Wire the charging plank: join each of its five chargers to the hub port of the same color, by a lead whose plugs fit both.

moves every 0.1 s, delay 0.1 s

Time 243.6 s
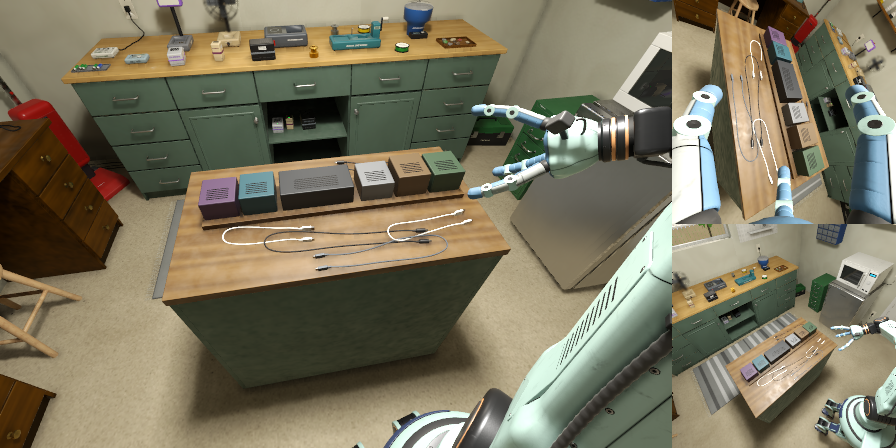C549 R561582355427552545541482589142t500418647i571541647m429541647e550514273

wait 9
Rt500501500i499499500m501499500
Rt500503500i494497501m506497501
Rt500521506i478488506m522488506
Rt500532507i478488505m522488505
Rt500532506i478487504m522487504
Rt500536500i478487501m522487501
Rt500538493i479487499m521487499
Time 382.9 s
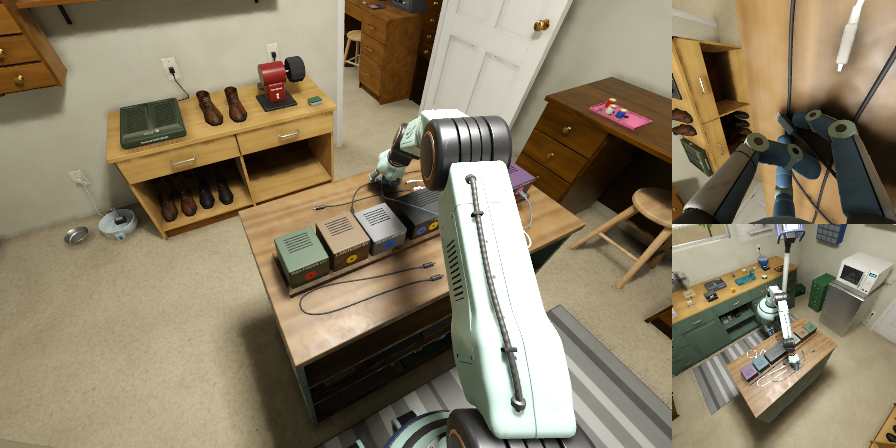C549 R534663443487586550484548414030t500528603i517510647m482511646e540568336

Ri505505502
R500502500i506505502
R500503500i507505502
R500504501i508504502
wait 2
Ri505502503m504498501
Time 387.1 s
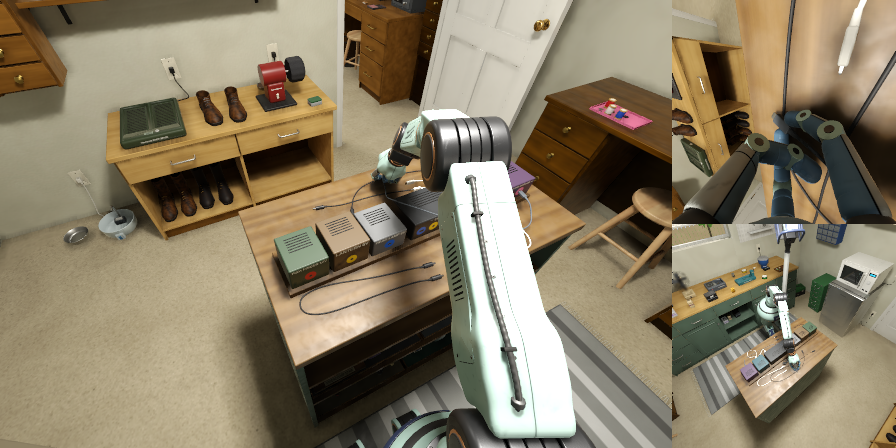C549 R534663443487586550484548414018t500528600i513501647m490503646e540568336

hold
R500496500t500501502
R500493500t500500499
R500494500t500500499
hold
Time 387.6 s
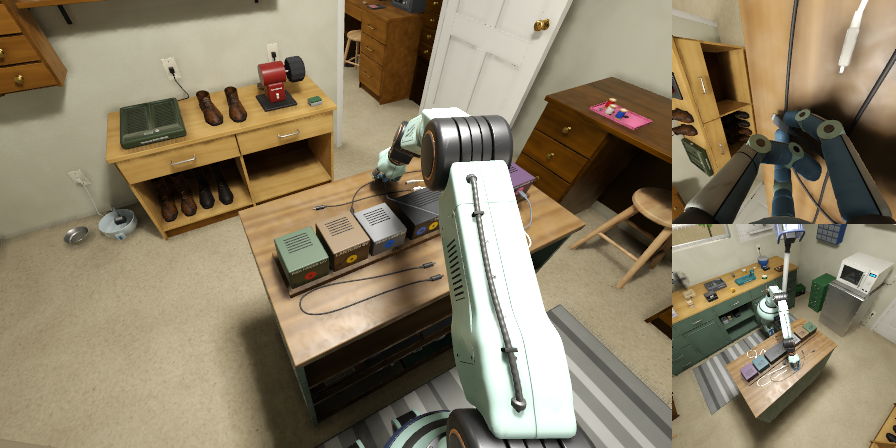C549 R534661443487586550484548414018t500528601i514500647m490503646e540567336

hold
Rt500500501
Ri489501496m510496494
Rt500500502i483498492m515494491
Ri483498491
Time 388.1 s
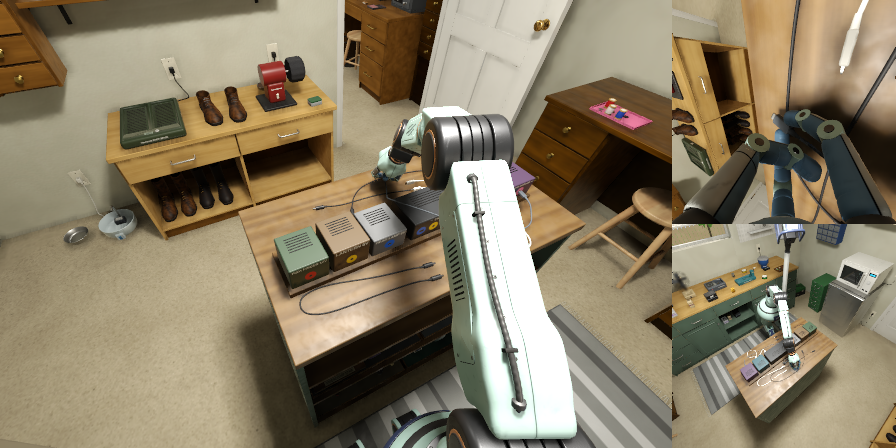C549 R534661443487586550484548414018t500528601i514501647m490502646e540567335

Rm515497491
Ri484498492m515498492
Rt500500498m515499492
Ri484498492m515499493
hold
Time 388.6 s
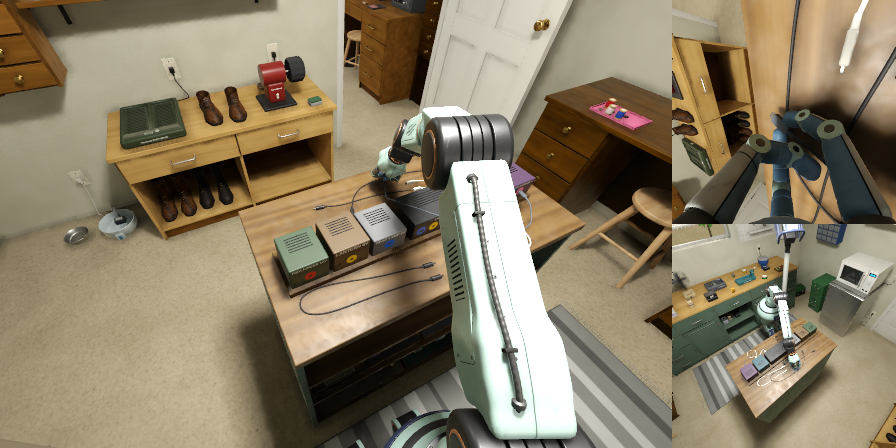C549 R534661443487586550484548414018t500528601i513500646m490500645e540567335

hold
hold
R503479497502499500500
R507458494504498499500
R513452490504497499500
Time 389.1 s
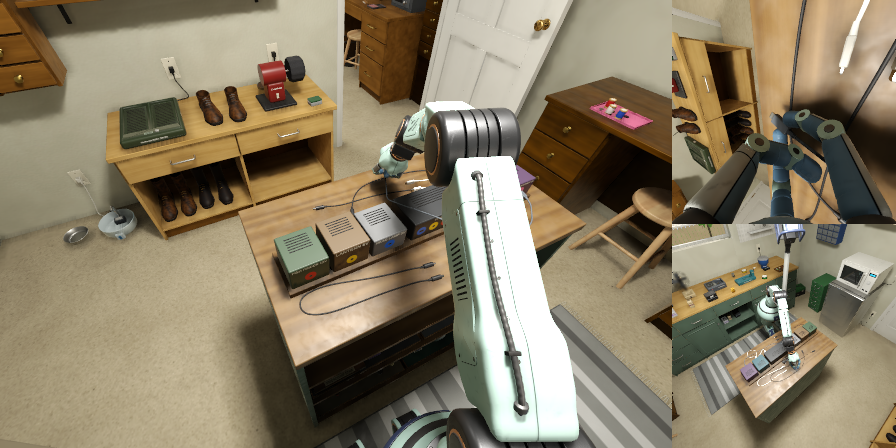C549 R535654442486584552485550415018t500528600i513500646m490500645e541564334

R518455486503496498500
R522458484503495498500
R523459483503495498500
R523459482504494497500
R523458481505494496500
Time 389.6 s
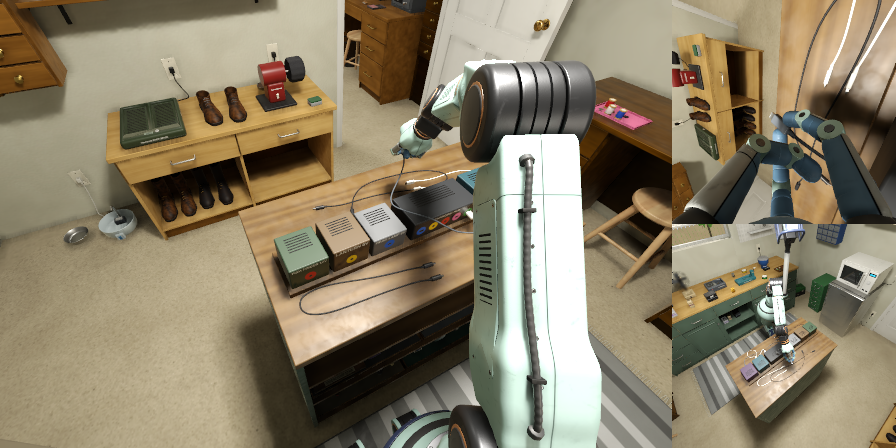C549 R546630434485581557494556418018t500528600i513500646m490500645e545545322

R524460480506494496500
R525463479505493496500
R527470474504493496500
R530478468503494496500
R530488464502495496500
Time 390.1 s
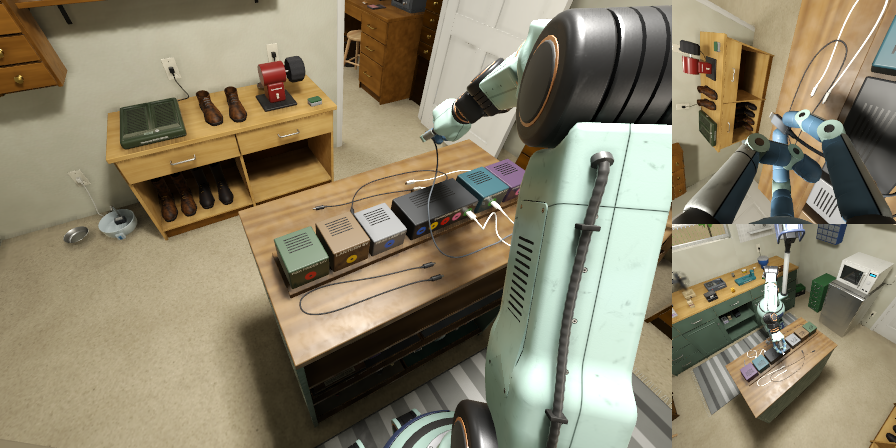C549 R560611421484576563508564424018t500528600i513500646m490500645e549530307

R531495460501496496500
R531499460501496496500
R531500459501497495500
R530501459502497495500
R529502459502498496500
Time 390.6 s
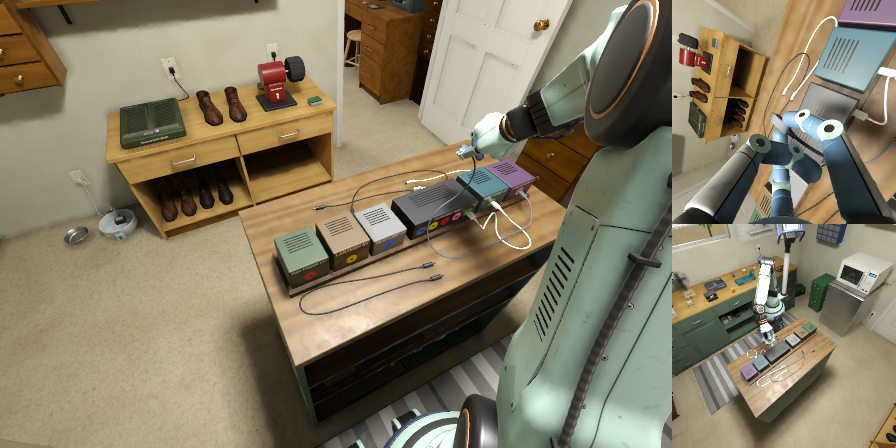C549 R577609400486575564519566427018t500528600i513500646m490500645e552521293

R528507459501499496500
R525514460500499497500
R521522462498499498500
R517528464
R514533465497500500500
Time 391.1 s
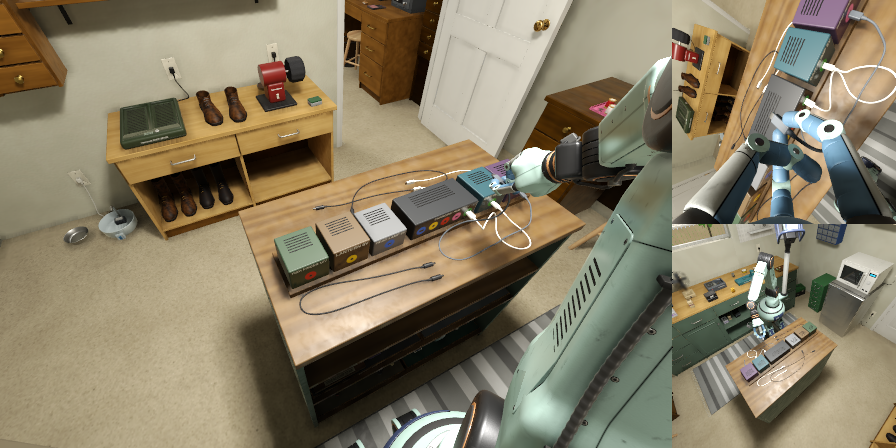C549 R591616378488575565524566429018t500528600i513500646m490500645e554518284

R511537468496499501500
R506541478496498502500
R499544489495496503500
R490543507496493502500
R483538522498490501500
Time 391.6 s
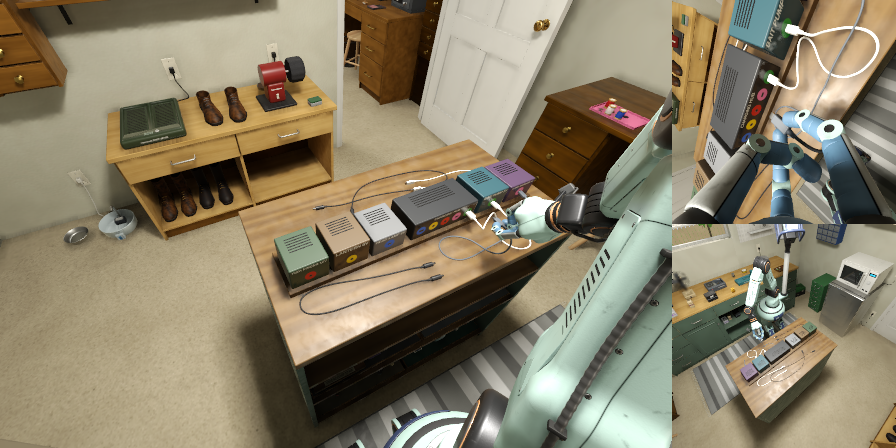C549 R594638366483579559526562426018t500528600i513500646m490500645e563522290

R482537527498491502500
R484535526497493503500
R491521516
R497507505
hold
